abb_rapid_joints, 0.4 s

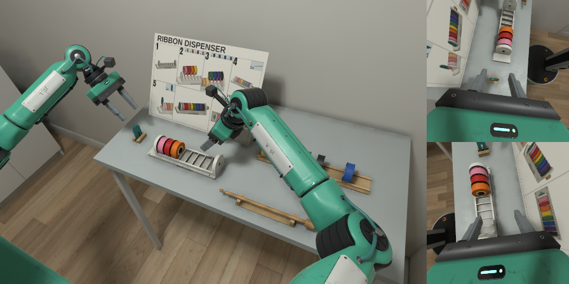R joints 64 18 -62 83 -98 75 -34, 643 57 93, 0 58 -81, 100 0 1, 74. L joints 47 51 -30 88 -83 97 -64, 613 342 133, 0 -60 -80, -100 0 0, 50. Torso joints 631. Base. Camera 150 -261 695, 58 37 -73, 45 -89 -9
T_ROB_R: MoveAbsJ [64.2,17.7,-62.4,83.5,-98.0,74.6,-34.4], vmax, fine, tool0;
T_ROB_R: g_MoveTo 74.2;
T_ROB_L: MoveAbsJ [47.4,51.3,-30.1,88.2,-83.0,96.6,-63.5], vmax, fine, tool0;
T_ROB_L: g_MoveTo 50.3;
Set_torso [630.6];
Set_base [0.0,0.0,0.0];

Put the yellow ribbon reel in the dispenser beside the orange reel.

T_ROB_R: MoveAbsJ [63.9,24.3,-59.2,78.6,-92.3,76.4,-46.1], vmax, fine, tool0;
T_ROB_L: MoveAbsJ [47.4,51.3,-30.1,88.2,-82.9,96.6,-63.6], vmax, fine, tool0;
Set_base [0.0,0.1,0.0];
